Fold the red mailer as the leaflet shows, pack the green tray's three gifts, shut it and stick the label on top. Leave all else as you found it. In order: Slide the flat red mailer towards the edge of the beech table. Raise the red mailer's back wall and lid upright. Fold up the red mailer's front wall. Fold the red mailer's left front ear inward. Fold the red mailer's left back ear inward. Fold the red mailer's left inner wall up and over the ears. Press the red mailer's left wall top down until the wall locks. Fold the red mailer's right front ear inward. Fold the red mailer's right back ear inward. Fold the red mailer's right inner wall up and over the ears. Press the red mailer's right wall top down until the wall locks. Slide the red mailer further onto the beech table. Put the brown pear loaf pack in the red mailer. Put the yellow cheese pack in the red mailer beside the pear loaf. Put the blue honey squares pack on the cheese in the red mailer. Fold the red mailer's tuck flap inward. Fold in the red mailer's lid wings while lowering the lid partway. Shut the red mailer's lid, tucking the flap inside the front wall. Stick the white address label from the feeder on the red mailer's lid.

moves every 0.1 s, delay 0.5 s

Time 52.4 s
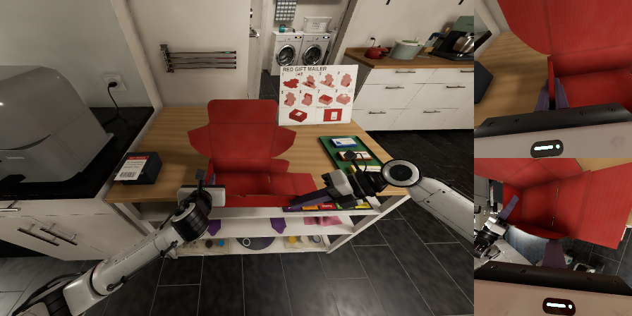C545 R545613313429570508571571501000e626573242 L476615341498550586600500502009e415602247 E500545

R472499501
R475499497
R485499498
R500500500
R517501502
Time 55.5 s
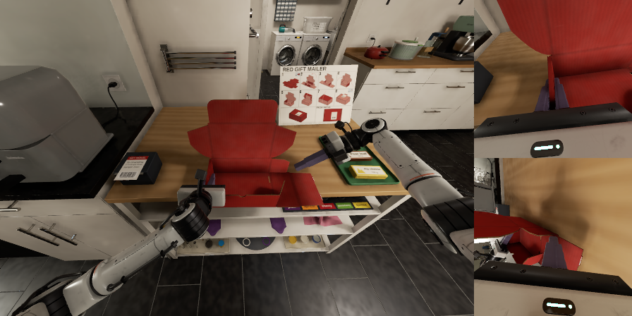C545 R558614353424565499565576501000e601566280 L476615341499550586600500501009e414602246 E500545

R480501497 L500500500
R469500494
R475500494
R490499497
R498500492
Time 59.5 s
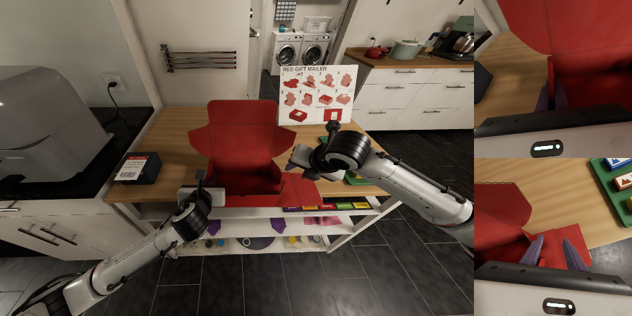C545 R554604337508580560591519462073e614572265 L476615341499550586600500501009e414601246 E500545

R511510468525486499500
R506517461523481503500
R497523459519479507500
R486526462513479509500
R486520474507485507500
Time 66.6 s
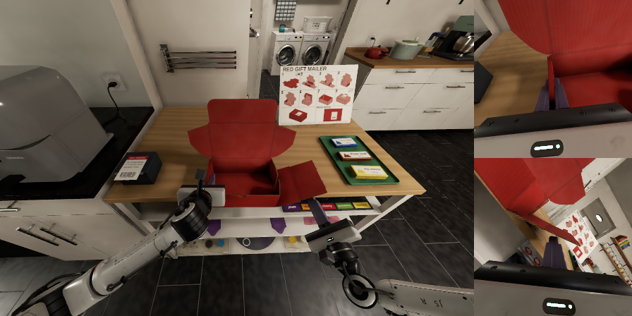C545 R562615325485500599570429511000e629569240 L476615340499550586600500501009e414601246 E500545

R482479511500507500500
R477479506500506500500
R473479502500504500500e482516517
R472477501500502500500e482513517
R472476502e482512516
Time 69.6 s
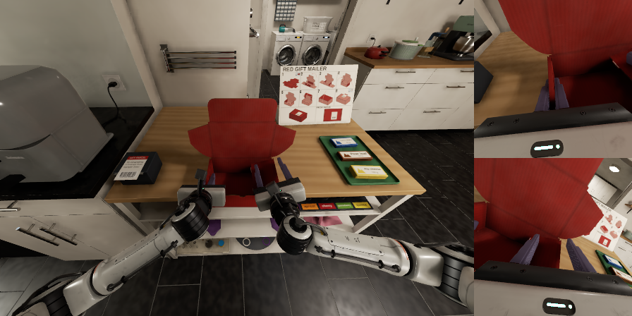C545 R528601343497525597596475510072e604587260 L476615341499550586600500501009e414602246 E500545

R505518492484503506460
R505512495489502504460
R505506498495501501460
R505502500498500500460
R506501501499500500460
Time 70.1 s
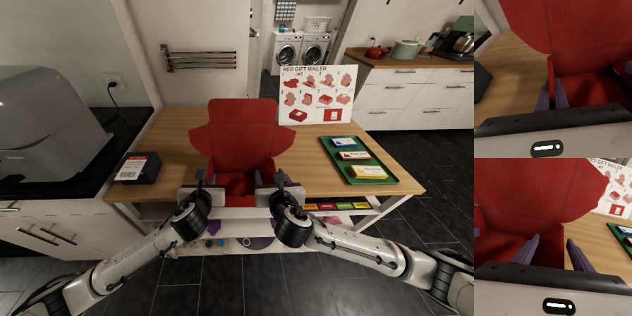C545 R530610339500548588600496502072e602589259 L476615340500550586600500501009e414601246 E500545

R506501501499500499468
R506500501499500499500
R506502501
hold
hold
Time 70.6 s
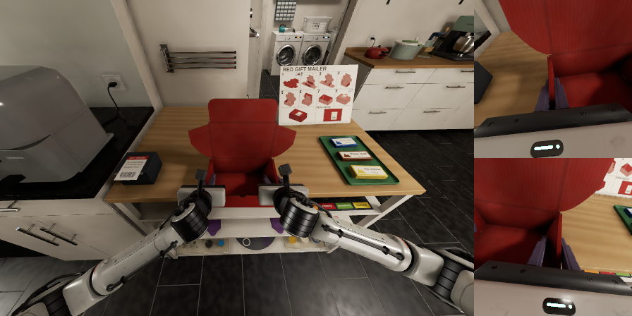C545 R532614338499558582600501501031e603588259 L476615340500550586600500501009e414601246 E500545

hold
hold
hold
hold
hold
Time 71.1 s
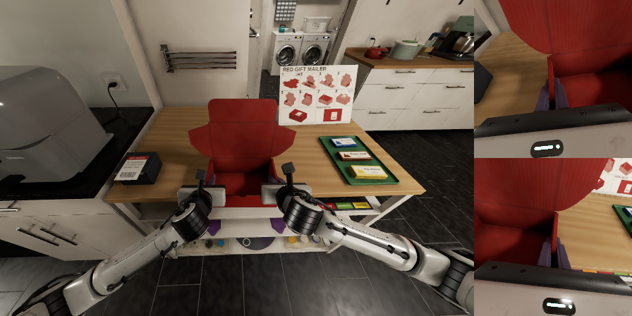C545 R534614338499558581600500501008e604587259 L476615341499550586600500501009e414602246 E500545

hold
L499500500500500500527
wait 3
L500500501
hold
L501492499
L501477497
L500463497
L500455496e507494520
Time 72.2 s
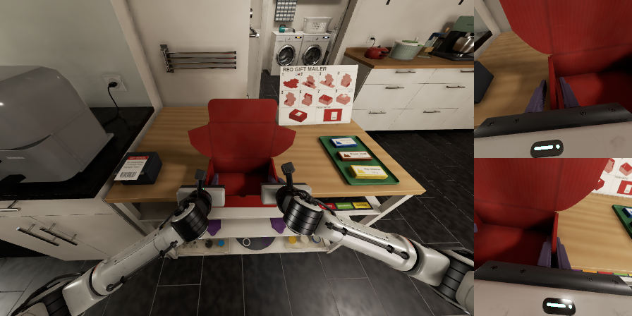C545 R534614338499558581600500501008e605587259 L476615341499550586600500501036e414601246 E500545

L500464496e506494518
L500483498
L510495502502506497464
L527497505504517490500
L540497507500525486500
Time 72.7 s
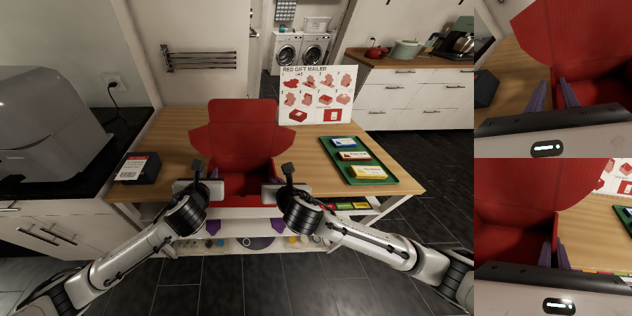C545 R534614338499558581600500501008e605587259 L476600339500550586600500501036e416600252 E500545

L546499507492527487500
L549501507485525491500e496477534
L551502505478522496500
L553501501473517502500
L555498497471512508500
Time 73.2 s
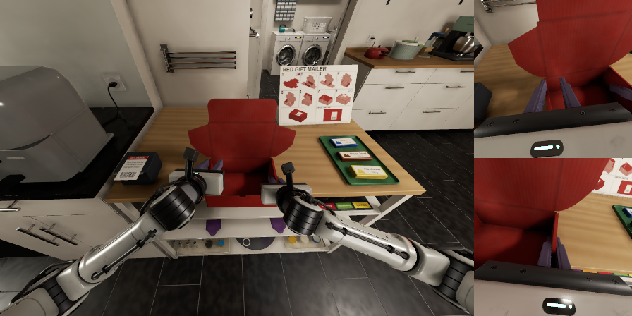C545 R534614338499558581600500501008e605587259 L486595340524547585597488479015e411597253 E500545

L553498495474506513500
L547500497480499517500
L540503499485495518500
L526507500491496511500
L511512500
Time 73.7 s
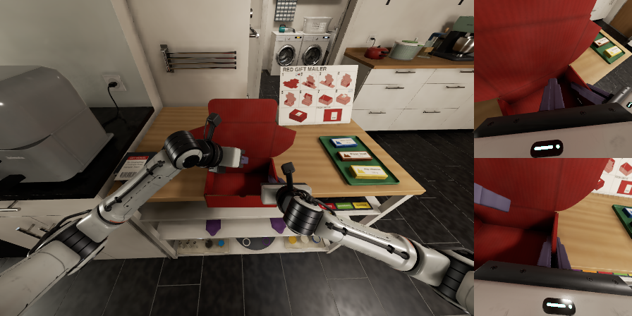C545 R534614338499558581600500501008e605587259 L515595342550574544585469457000e425582279 E500545

L501511501500499500500
hold
L500501502
hold
R500503501499500500508
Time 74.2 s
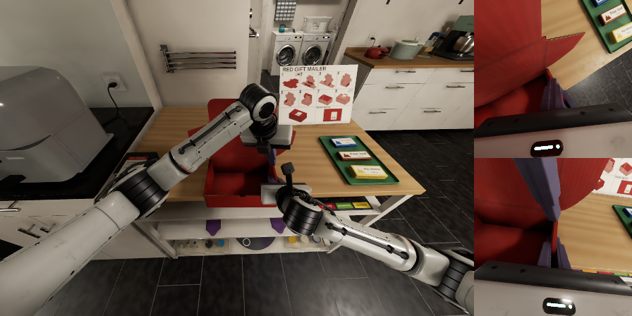C545 R534614338499558581600500501008e604587259 L533598341530592525592479466000e453566290 E500545

L500502501
L500504501
L499505501
R500502501500500500508 L499506500
L499510500
L500515500
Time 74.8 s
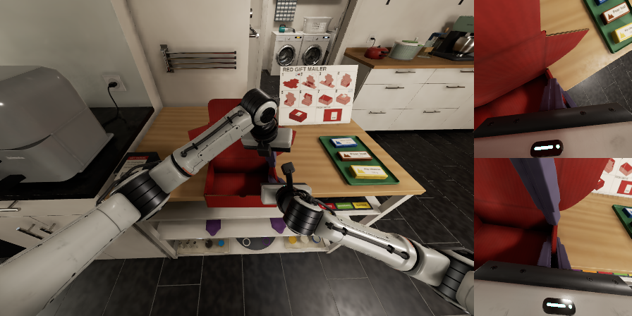C545 R534614338499558581600500501008e604587259 L533599341530592525592479466000e453567290 E500545

R500502501500500500508 L499522500
R500501501 L499527500
L499527500
hold
hold
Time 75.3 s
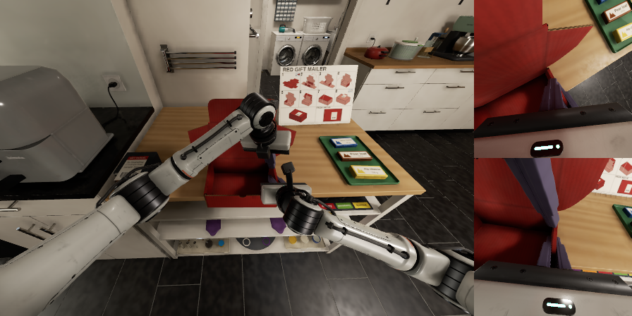C545 R534614338499559581600500501009e605587259 L533601342531592526592479466000e452569289 E500545

hold
hold
R500501501500500499490 L499504500
L499485499
L501481499
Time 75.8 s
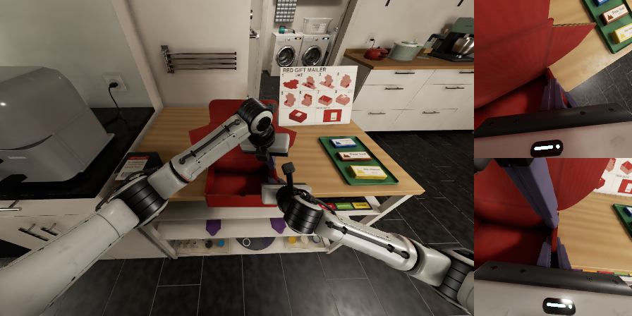C545 R534614339499559581600501501009e605587259 L533602342533590527591477466000e452570289 E500545

L497486499
L476485497
R499500503 L455476495e464499504
R490500514501498500500 L444479495
R480500526501496500500 L441488498
R476500531500496500500 L441493499e447496496
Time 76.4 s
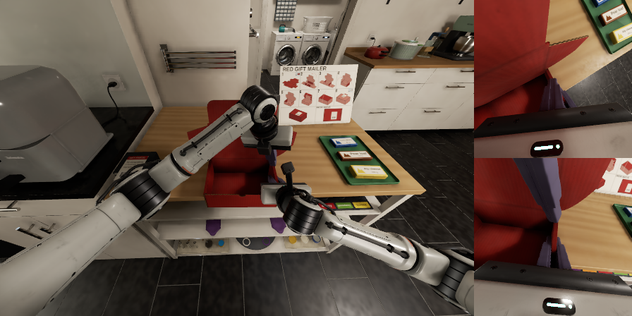C545 R534614338499559581600500501009e604587259 L532596341530592525592479466000e453566290 E500545

R475499532500495500500 L442493499e440485496
R471500534501494500500 L445493499e447487492
R468500539501493500500 L450495500
R467500541500493500500e473490524 L452496500
R470500538501494500527e475489522 L456497500
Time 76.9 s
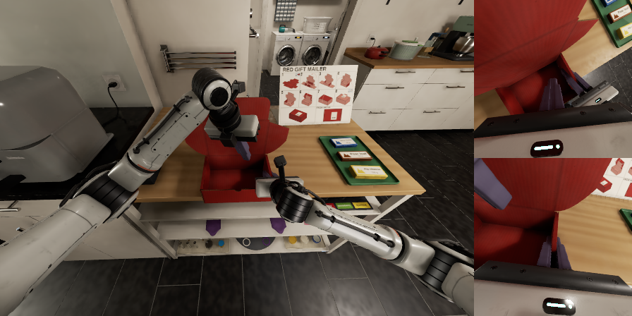C545 R527614347496559581600500505009e598587264 L503588339530592526592479466000e429567289 E500545

R481500523501496500500 L473498500
L491500500
hold
hold
hold
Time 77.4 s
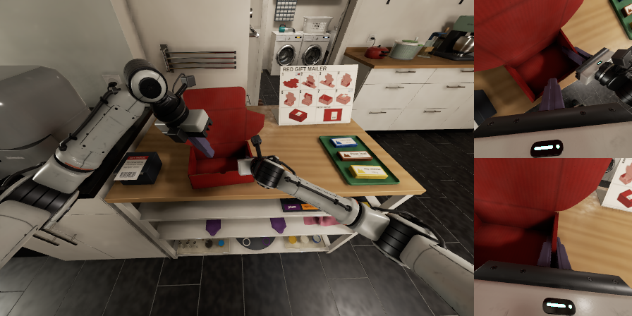C545 R510614368486559580599500517009e584583277 L475584338530592526592479466000e406563282 E500545

R500498500
R500484498
R500468496
R500457494
R504456493 L501501501502501500500
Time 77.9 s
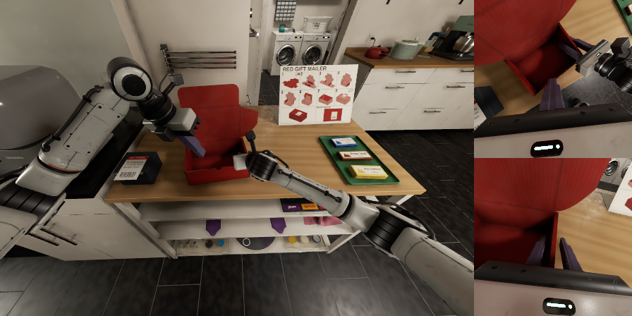C545 R508614370485558580598500519036e583582278 L473584338530592525592479466000e404563281 E500545

R525472491499503503500e521490498 L506505509513501502500
R548491489498506505500e538496484 L512508516524501504500
R559501487497508506500e544499476 L514507517529504504500
R560502486497509506500 L511504515530508502540
R559504486496510506500 L507500513528512501540
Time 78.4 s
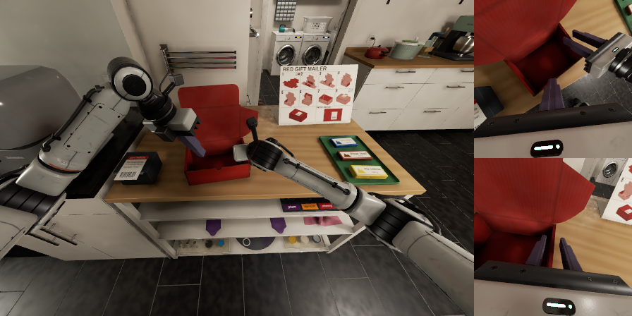C545 R509597367485558580598500519036e584578281 L473584339530592526592480466000e404563281 E500545

R558505485494511506500 L505497511525516500540
R559506484493512506500 L504494508520521500540
R559508484493514506525e532486472 L501489506516525500536
R558508483492515506500 L498485505510527500500
R556508482491516506500 L495482504505527501500
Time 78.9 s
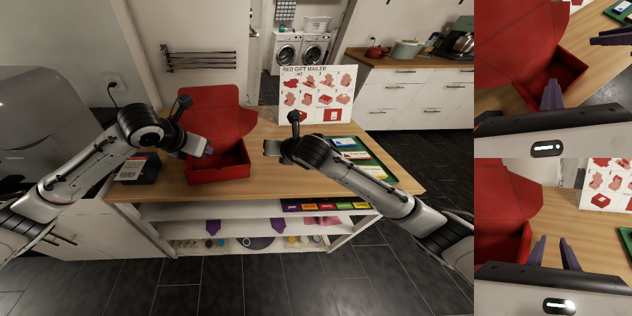C545 R539595360490561578599511503036e607576269 L479587347531569565587506451000e397572272 E500545

R556509482491518505500 L493479504499527502500e494478509
R557509482491519505500 L493476503494528503500e508483522
R558508481490520505500 L495473501490528504500
R559507480490522505500 L494471500487527505500
R554506481491522504500e510484488 L493472499487524506500
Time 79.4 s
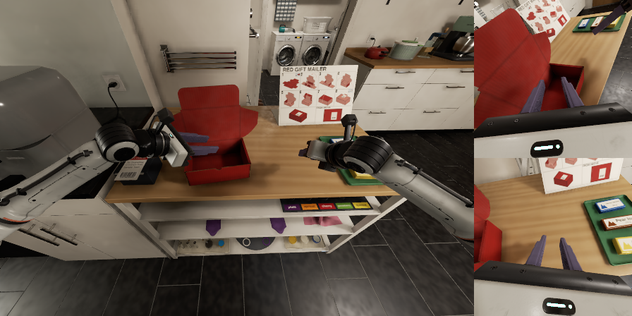C545 R572599351502572570594522475037e623569254 L479581350561553559557522421044e384565262 E500545

R547505483492520503500 L493474500488520507500
R546504483493520502500 L493478501489516507500
R551505480492523503500 L495488500493509505500
R556504478491527503500
R557503477492528502500
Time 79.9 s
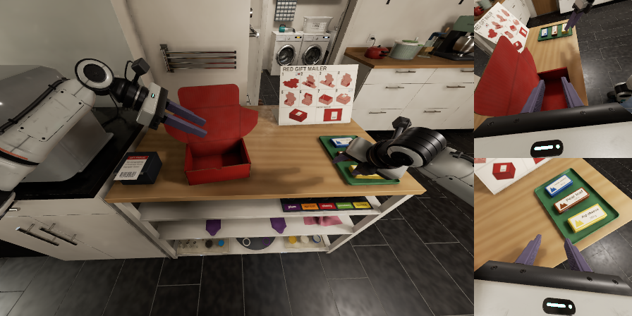C545 R603603340519583552575522437061e631560244 L474566351575565512509507401044e396551280 E500545

R558503477492529502500
R558503476493529501500
R556504476493529500500
R556505476493529499500
R550505479494526499500
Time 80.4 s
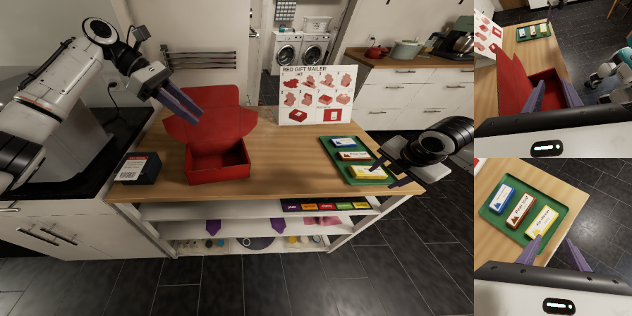C545 R632605329532591526537514408061e634556241 L472560351571570493493497400044e406541289 E500545

R529503487497515499500
R509501496
hold
hold
hold
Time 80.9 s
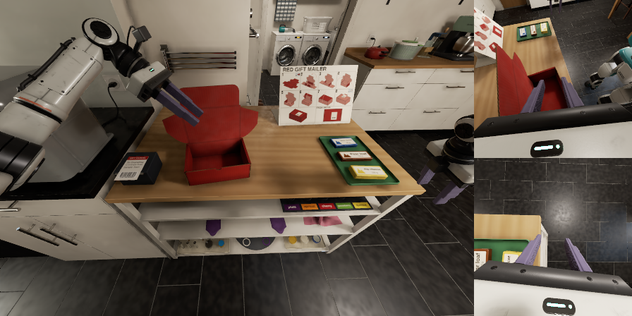C545 R663608317536593495482501402061e632556246 L472560351571570493494497400044e406541289 E500545

hold
R500500501
hold
R500500501
hold
hold
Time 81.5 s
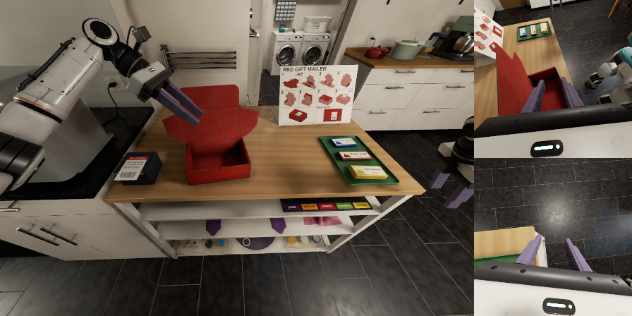C545 R665608316537593493479501402061e632556246 L472560352571570493494497400044e406541289 E500545

B501500502
B508500512
B519500529
R498500503 B529501546
R498501504 L498502502 B535502555
B537502557
B532502550
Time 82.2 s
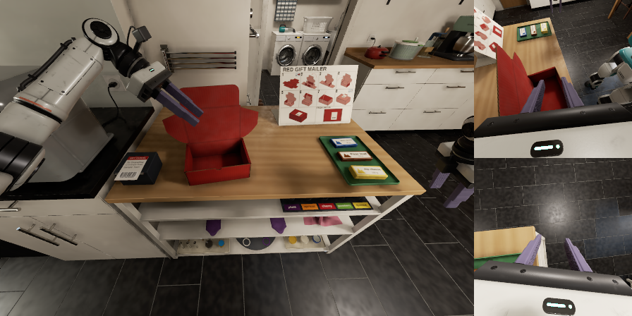C545 R665608316537593493479501402061e632556249 L472560352571570493494497400044e405541289 E500545

B523501537
B511500518
R501499497
R502500497 L502498499
L501499500
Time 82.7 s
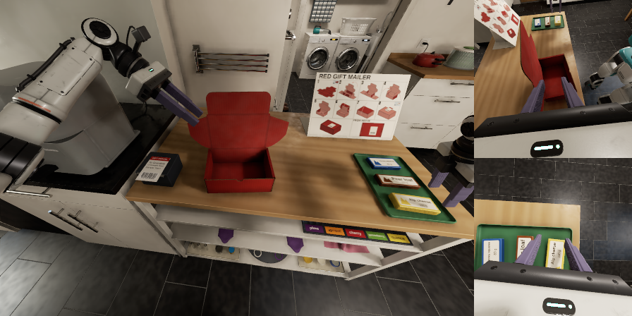C545 R665608316537593493479501402061e631556251 L472560351571570494494497400044e405541288 E500545

hold
hold
hold
R500514501
R499527502499499500500
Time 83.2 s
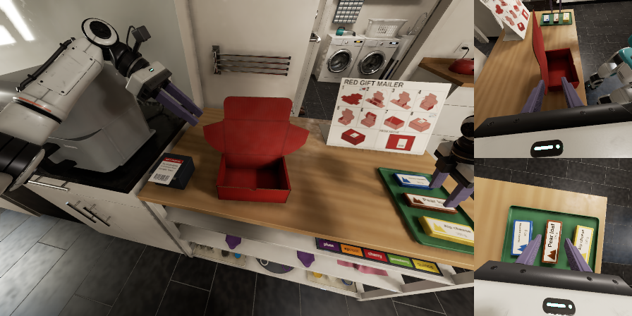C545 R665608316537593493479501402061e632556247 L472560352571570493494497400044e406541289 E500545

R499529501
R500522500500500500497
R500511500
R500503500
hold
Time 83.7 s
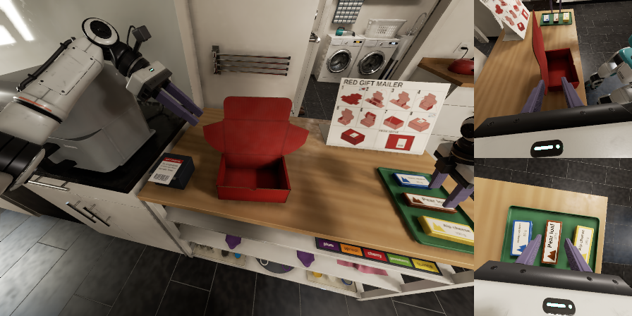C545 R665612316537593493479501402061e631558247 L472560352571570493494497400044e406541289 E500545

R500500500500500500497
hold
R500500500500500500497
hold
R500499500500500500497
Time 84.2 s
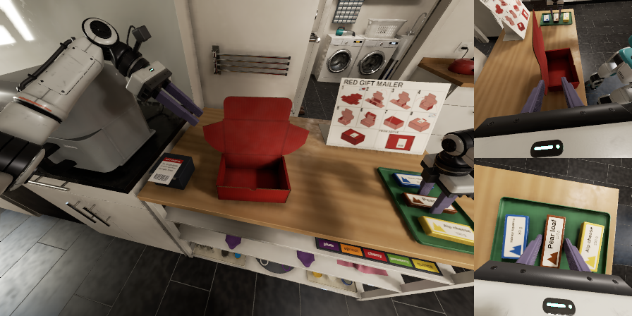C545 R665620316537593492480500402058e630560247 L472560352571570493494497400044e406541289 E500545

hold
R500500500500500500497
hold
hold
hold
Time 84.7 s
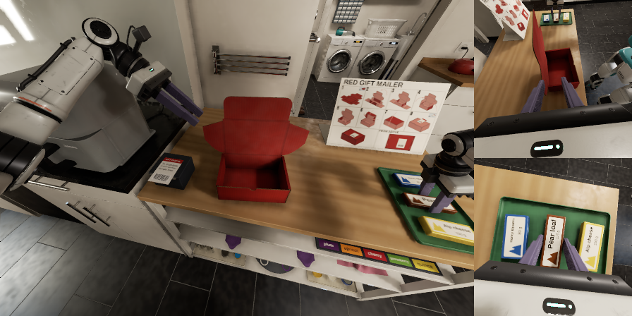C545 R665620316537593492479500402049e630560247 L472560352571570493494497400044e406541289 E500545

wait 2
R500497500
R500484500
R500472500
R500479500
R495492501501498500500
R474496506503491501500
R452493511506483503500
R441491512507480503500
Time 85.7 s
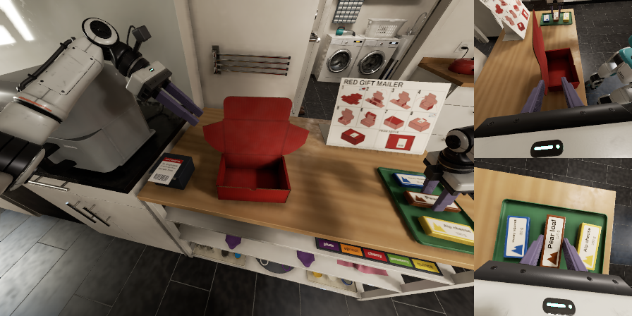C545 R665614316537593492480500402049e631558247 L472560351571570493494497400044e406541289 E500545

R439492512507480503500e505494489
R438493513506480504500
R438493512506481504500
R437492512506481504500
R437491511506481504500
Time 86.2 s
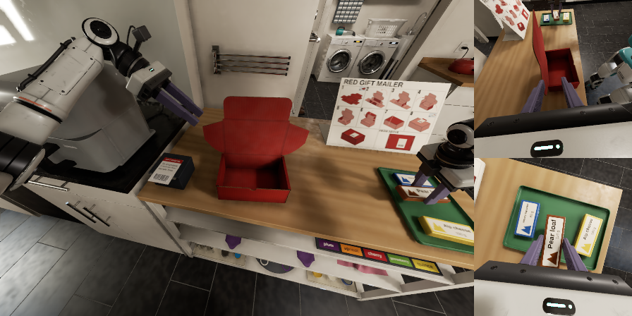C545 R647609320534594508501508400049e633557241 L472560352571570493494497400044e406541289 E500545

R437490510505481505500
R438490509505480505500
R438490508505480504500
R437489507504480504500
R437489506503479504500
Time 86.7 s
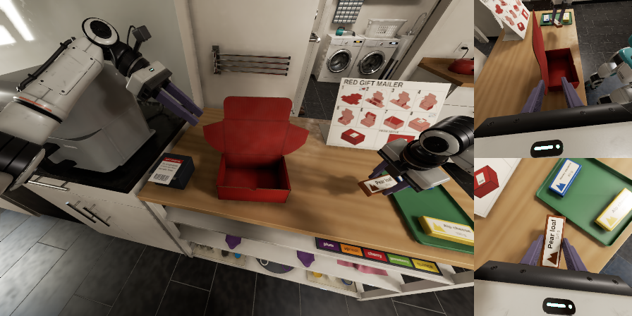C545 R613605326522593529536520409049e633559242 L472560351571570493494497400044e406541289 E500545

R438489505503479504500
R438489504504479503500
R438489503503479502500e478507528
R438490504502479501500e474505531
R439492505502480499500e468504534
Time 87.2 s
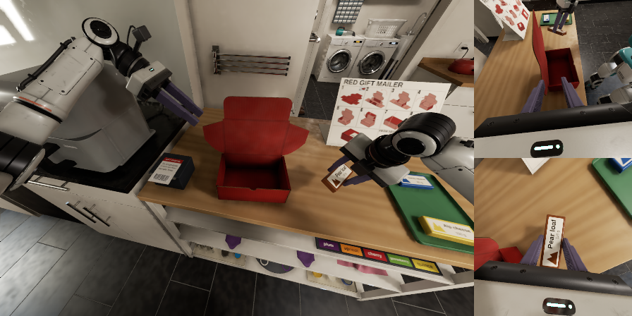C545 R578599330501591541566530431049e625567252 L472560351571570493494497400044e406541289 E500545

R439495505502481496500
R440497506502483493500
R442500508501485489500
R443503510500486486500e448480539
R445508511499488482500e445467538
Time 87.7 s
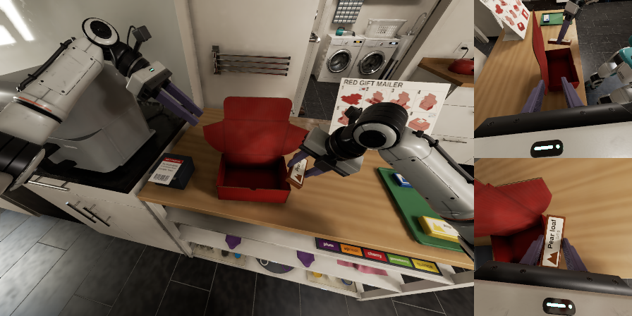C545 R544594332482589542587534464049e610571269 L472560351571571493494497400044e406541289 E500545

R452510512499492481500e443464531
R472506509500496488500e463477516
R492501503
hold
R501500500500500501500
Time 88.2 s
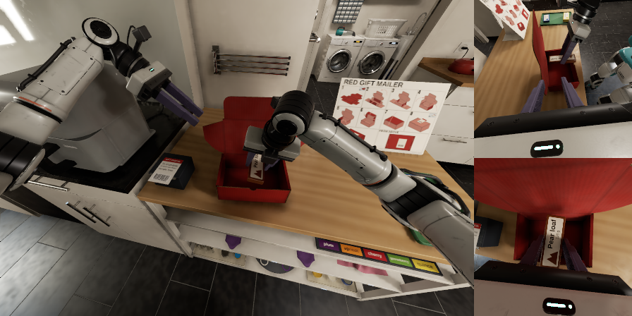C545 R511595337493592538599511491049e582562290 L472560351571571493494497400044e406541289 E500545

hold
R500503500
R501518500
R500534500
R500540500
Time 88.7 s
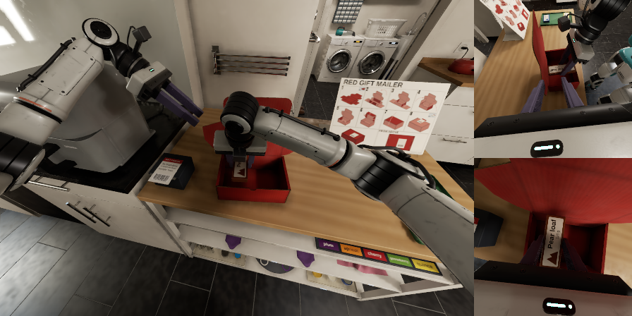C545 R504597339502593537600500494049e572557295 L472560351571570493494497400044e406541289 E500545

R500539500
R500532500
R500523500500500500514
R500511500
hold
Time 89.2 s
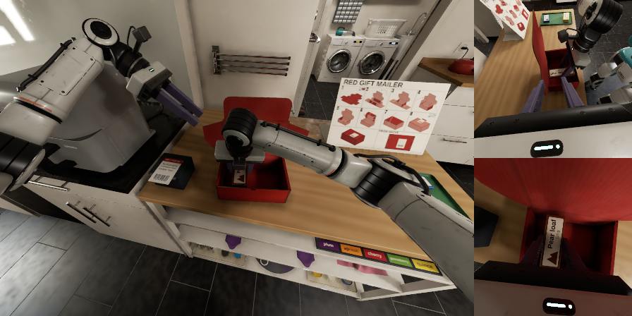C545 R504609339502593537600500494049e573563292 L472560351571570493494497400044e406541289 E500545

hold
hold
hold
hold
hold
